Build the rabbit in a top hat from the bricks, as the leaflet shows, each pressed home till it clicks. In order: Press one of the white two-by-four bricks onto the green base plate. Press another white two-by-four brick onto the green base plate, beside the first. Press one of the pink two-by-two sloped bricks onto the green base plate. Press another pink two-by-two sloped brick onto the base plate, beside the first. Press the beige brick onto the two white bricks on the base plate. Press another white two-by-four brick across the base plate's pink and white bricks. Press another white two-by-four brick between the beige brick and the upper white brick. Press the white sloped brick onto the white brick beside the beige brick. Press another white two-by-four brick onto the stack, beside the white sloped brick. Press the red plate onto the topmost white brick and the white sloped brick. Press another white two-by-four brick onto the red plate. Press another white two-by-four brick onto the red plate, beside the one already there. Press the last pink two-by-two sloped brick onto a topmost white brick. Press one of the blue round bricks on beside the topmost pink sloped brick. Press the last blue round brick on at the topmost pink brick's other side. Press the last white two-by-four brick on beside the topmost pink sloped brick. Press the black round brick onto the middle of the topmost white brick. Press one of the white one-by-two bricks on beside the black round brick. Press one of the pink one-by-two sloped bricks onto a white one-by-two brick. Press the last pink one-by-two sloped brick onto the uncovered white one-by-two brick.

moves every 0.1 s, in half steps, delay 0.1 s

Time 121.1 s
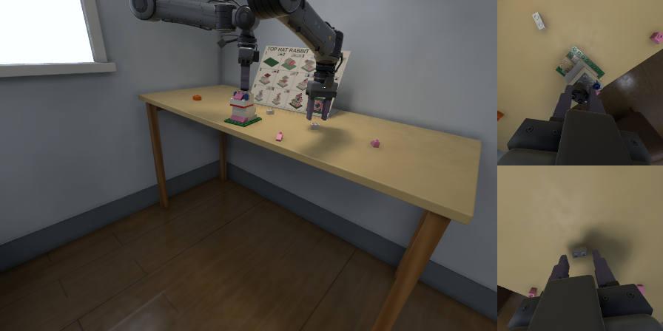C528 R563564468500600500599500512046e511479403 L496542483500600500496500400031e408479501

L498512500
L498516500
L500518500
L500520500
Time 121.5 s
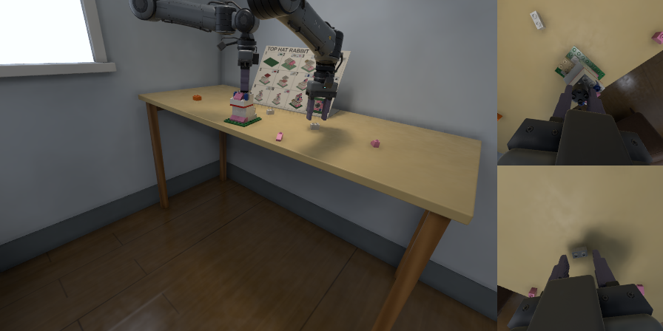C528 R563564468500600500599500512046e511479404 L496544483500600500496500400031e408479501

hold
hold
R500516498 L498510500
R498532498 L500502500
R498530498
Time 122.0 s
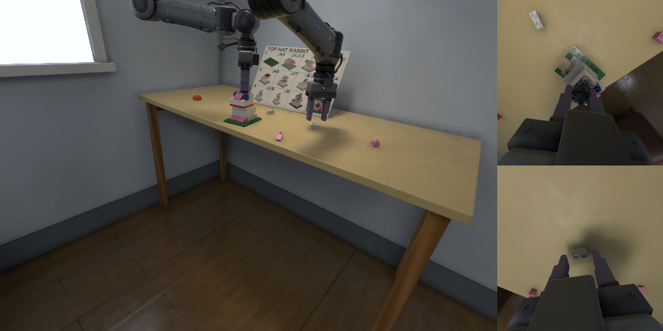C528 R563566468500600500599500512046e511479403 L496544483500600500496500400031e408479501

R500520498500500500460 L500502500500500500510
R500510500500500500460
R498502500500500500460
hold
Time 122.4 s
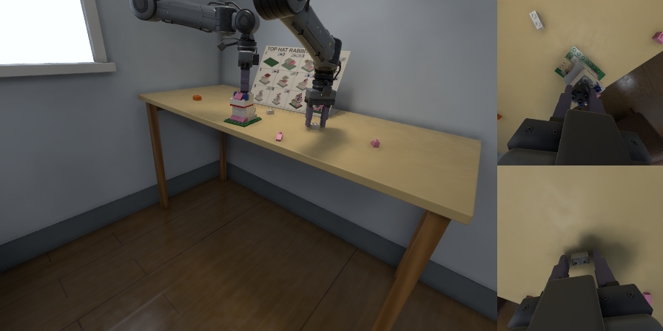C528 R563571468500600500599500512046e514479404 L496544483500600500496500400031e408479501

hold
R500500500500500500466
R500496500 L500496502
R498478502 L499476504
